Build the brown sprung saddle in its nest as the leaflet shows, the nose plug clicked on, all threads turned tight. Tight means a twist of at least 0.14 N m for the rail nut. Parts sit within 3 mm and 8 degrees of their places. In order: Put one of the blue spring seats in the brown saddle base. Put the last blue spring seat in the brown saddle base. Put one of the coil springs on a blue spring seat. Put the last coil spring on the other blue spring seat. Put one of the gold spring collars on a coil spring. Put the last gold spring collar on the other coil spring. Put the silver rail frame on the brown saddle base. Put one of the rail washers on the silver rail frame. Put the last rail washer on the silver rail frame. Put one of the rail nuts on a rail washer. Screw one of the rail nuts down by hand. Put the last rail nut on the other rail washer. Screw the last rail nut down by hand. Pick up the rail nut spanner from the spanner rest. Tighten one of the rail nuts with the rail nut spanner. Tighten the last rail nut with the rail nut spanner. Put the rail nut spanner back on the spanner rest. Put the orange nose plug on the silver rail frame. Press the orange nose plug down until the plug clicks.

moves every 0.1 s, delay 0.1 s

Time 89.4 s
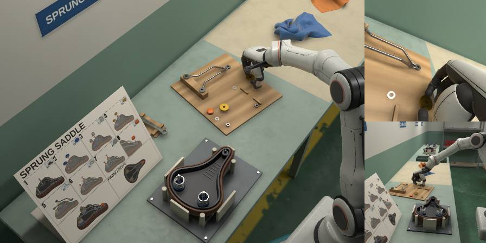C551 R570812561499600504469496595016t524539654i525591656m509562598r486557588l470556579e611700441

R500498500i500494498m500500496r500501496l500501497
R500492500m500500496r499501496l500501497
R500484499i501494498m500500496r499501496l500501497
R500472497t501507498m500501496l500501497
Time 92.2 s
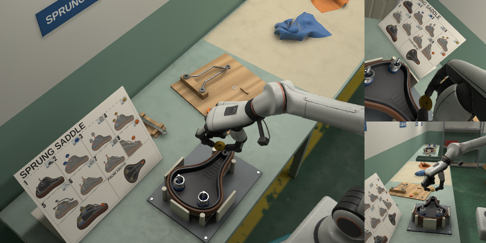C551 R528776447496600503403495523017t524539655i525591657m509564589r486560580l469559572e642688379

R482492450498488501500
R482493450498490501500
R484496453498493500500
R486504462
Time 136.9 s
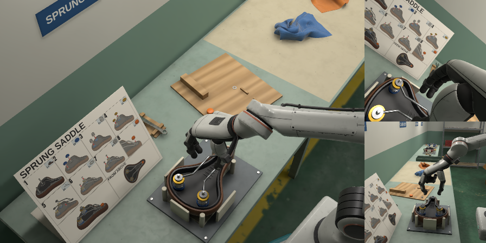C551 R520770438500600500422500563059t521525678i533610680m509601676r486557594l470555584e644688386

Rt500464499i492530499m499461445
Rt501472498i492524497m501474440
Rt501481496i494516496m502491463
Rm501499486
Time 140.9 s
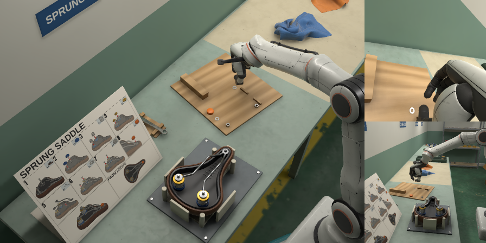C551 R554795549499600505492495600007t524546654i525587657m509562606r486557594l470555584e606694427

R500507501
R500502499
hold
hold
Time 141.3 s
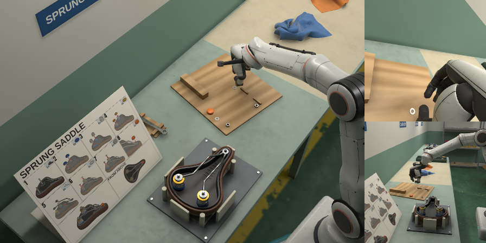C551 R554797550499600506493494600007t524546654i525587657m509562606r486557594l470555584e606694428

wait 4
R500499498
hold
hold
hold
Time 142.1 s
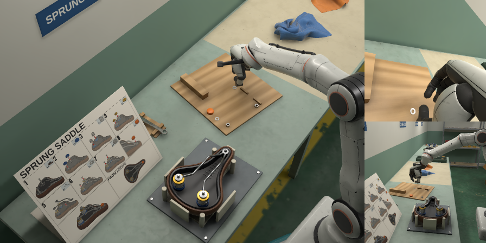C551 R554797549499600506493494600007t524546654i525587657m509562606r486557594l470555584e606694428

R501504499
R501510499
R501518499
R501522499
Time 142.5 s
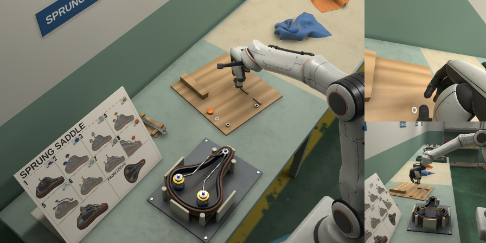C551 R554802549499600506493494600007t524546654i525587657m509562606r486557594l470555584e605695430

R501523498
R500520499
R500515499
R501509499
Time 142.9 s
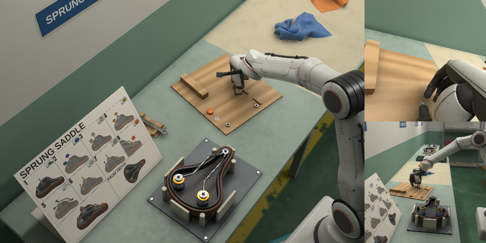C551 R554811549499600505493494600007t524546654i525587657m509562606r486557594l470555584e603697433

R501503499
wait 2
Rt500502501i500497500
Rt500504500i500495500
hold
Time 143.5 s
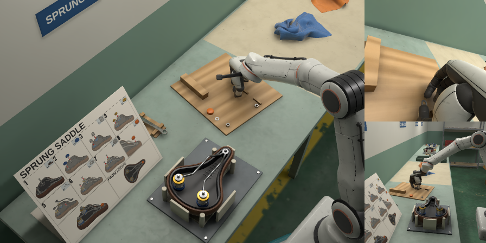C551 R554812549499600506493494600006t524547654i525587657m509562606r486557594l470555584e603697433

Rt500504500i501495500
Rt500503500i501495500
Rt500503500i501495500
R500501499t500503500i500498500
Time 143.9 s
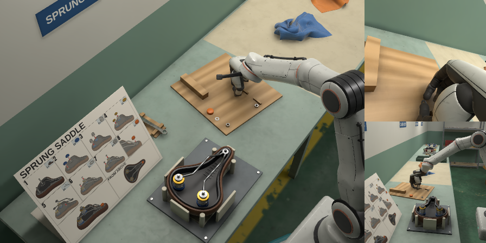C551 R554812549499600506493494600000t524551655i526581657m509562605r486557594l470555584e603697433

Rt500500499i500498498m500500499r500500499
R501501499t500502498i500496498m500500496r500500496l501501497
R501500499t501502498m500499495l501501496
Rt501503498i501495498m500500495r500500496
Rm500500495r500500496l501501496
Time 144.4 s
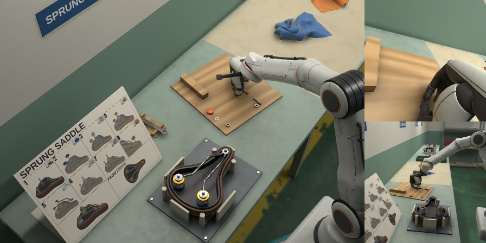C551 R554812549499600506493494600000t524550654i526580657m509561601r486557591l470556581e603697433

hold
Rt500504499m500500496r500501496l500501497
Rm500500496r500501496l500501497
R500498499
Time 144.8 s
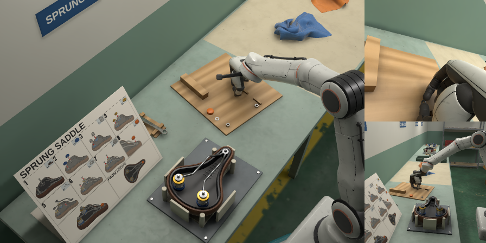C551 R554812549499600506493494600000t525550654i526580657m509562597r486557587l470557578e603697433

R500492499m500501497r499501497l500501497
R500484499
R500473497501499500500t500503498i500498499m500501499r499502499l500500499
R499465492500498500500m500500502r500501501l501499502
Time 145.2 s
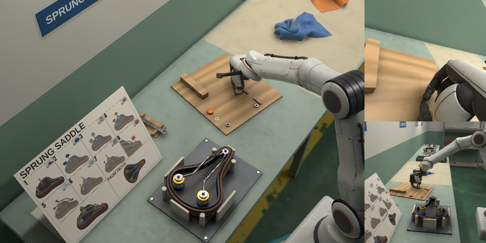C551 R554809549499600506493494600000t524550655i526580657m509562592r486558583l469558574e604697432

R495463479500495500500m500500503r500500502
R491468466500492500500t500503499m500500503r500500502l501499503
R489477457499487500500m500500502
R488486453499483500500
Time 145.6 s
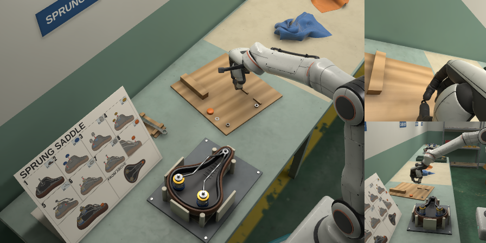C551 R551793538499600507483493598000t524551654i526581657m509562595r486559585l470557577e610690417

R487491452499482500500i501496499
R487492451499482500500t501504499m500500499r500500499l500501499
R487492451498481500500i501496498m500501498r500500498l500501498
R487491451498481500500i501495497m500501497r500501497l500501498
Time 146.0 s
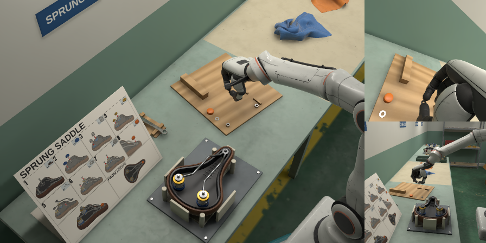C551 R545789518498600507457493590000t524551655i526580657m509562595r486559585l469558577e617686404

R487491452498482501500
R487492452498481501500t500505498i500496498m500500498l501500499
R487492452498481501500
R487491453498482500500
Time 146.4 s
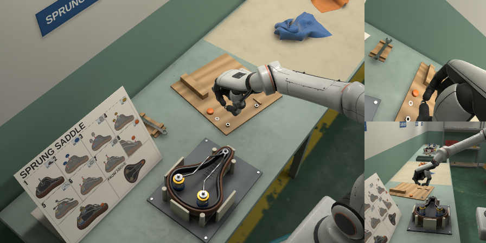C551 R539785497497600506434493575000t524550655i526580657m509563592r486560582l469558575e624685393

R487491452498481500500
R487491452498481501500
R487491452498481501500
R488492452498482500500
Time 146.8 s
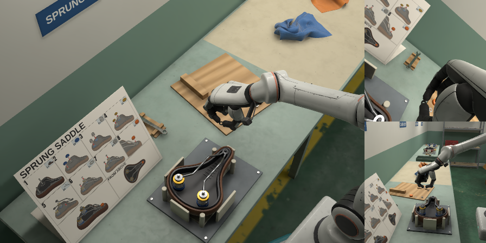C551 R533781476495600505416493554000t524550655i526580657m509563592r486560582l470558574e631686385

R488492452498482500500
R487491452498481501500
R487491453498481501500
R487492454498482500500
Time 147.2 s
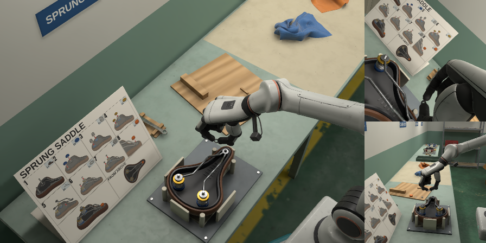C551 R527778455494600504404493529000t524550655i526580657m509563592r486560582l470558574e638687381

R487492453498482500500
R487491452498482500500
R487492451498485500500
R487494452498489500500
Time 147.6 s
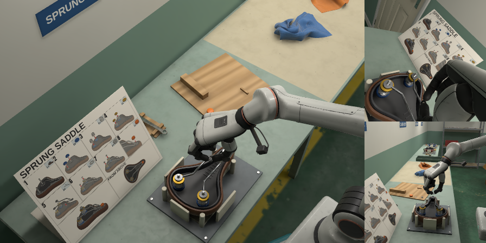C551 R521774434495600502400495503000t524550655i526580657m509563592r486560582l470558574e642688382

R490503461498494501500
R493512471498497501500
R496515485
R499513495
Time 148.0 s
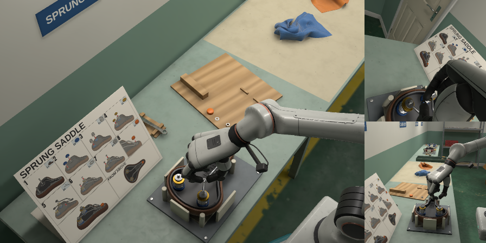C551 R516777419494600501400494494000t524550655i526580657m509563592r486560582l470558574e644688384

R500508500
Rt501504498i501497499m500500501
Rm500499502r500499501l500500501
Rm500499503r500499502l500499502
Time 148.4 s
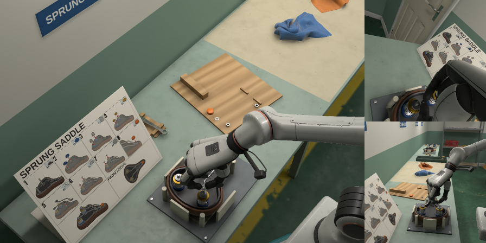C551 R516780419494600500400494495000t524551655i526580657m509563592r486560582l470558574e643688385

Rt500503498m500500503r500499502
Rr500500502l501499502
hold
R501500501
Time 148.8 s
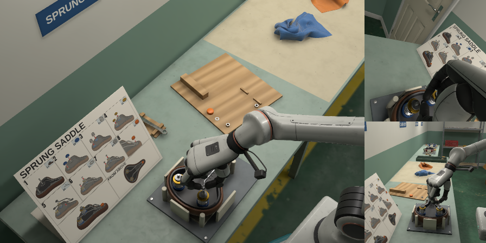C551 R516779419494600500400494495000t524551655i526580658m509563595r486559585l469557577e643688385

hold
hold
hold
R500499499m500499501
R500499497
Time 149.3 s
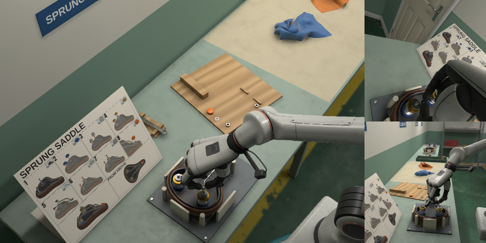C551 R516780419494600500400494495000t524551654i526580658m509563595r486559585l470557577e643688385

R501500495
R501500495
R501500495
R501501497
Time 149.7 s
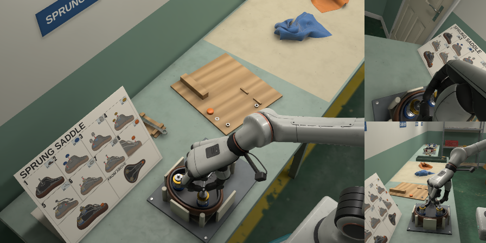C551 R516780417494600500400494495000t524551654i526580658m509562596r486559585l470557577e644688385

R500503499
R500504500
R501504500
R501504500
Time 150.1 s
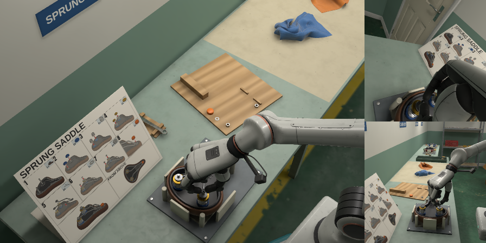C551 R516781416494600500400494495000t524551654i526580658m509562596r486559585l470557577e644688385

R501504500
R500504501
R500504501i500499499
R501499500
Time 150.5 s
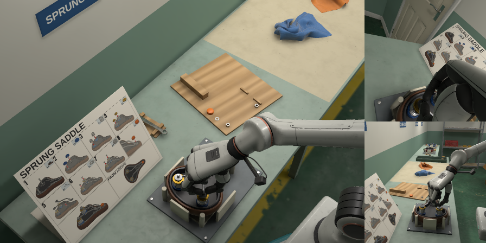C551 R516783416494600500400494495000t524552654i527577656m509562596r486559585l470557577e643688385

R501498500
hold
Rt500501500
hold
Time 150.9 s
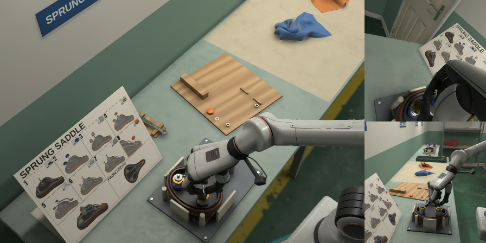C551 R516782416494600500400494495000t524554653i527577656m509562596r486559585l470557577e643688385

hold
Rt500501500i500499500
R500501501t500500501i500500501m499500509r500498508l500499507
R500503501t500503501i500497501
R501504500t500500501i499500500
R501499500t500503499i500498498m500501498r500501498l501500499
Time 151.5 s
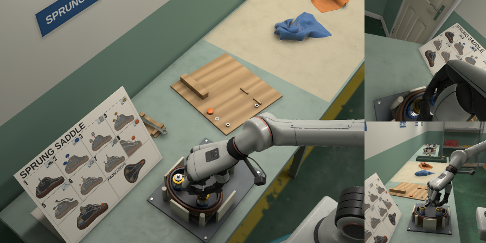C551 R516783416494600500400494495000t524554654i526577657m509561605r486557593l469556584e643688385

Rm500500495r500500496l501501496
Ri501497499r500500496
Rm500500496r500500496l501501496
Rm500500496r500500496l501501497
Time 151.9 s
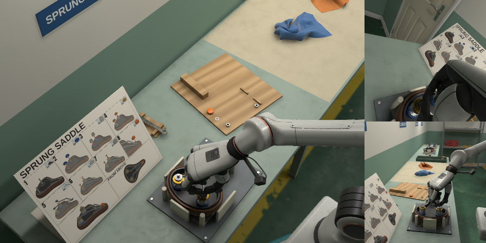C551 R516783416494600500400494495000t524554654i527577656m509562600r486557589l470557580e643688385

Rm500500496r499501496l500501497
Ri500498499r500500498
Rt500501500i500499500m500500501r500500501l500500501
Rt500499500i500501500m500500503r500500502
Rt500498500i500502500r500500502
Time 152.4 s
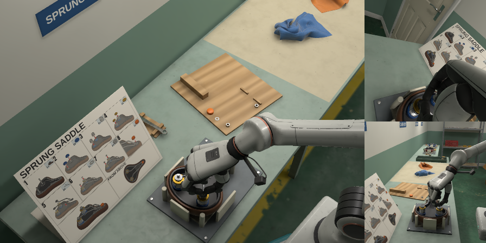C551 R516783416494600500400494495000t524554654i527577656m509562596r486557586l470558578e643688385

Rt500497500i500503500
Rt500497500i500503500
Rt500494500i499507500m500500502r500500502l500499502
Rm500500503r500500503
